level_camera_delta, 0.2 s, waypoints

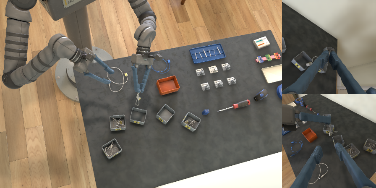R -33 1128 497, 76 61 -23, -30 0 -96, 36. L 110 1155 448, -6 48 -87, -83 -51 -23, 1. Camera 2226, 10 93 35, 99 -10 0

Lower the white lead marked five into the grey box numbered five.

R500500500500500500500 L534507495516473525499
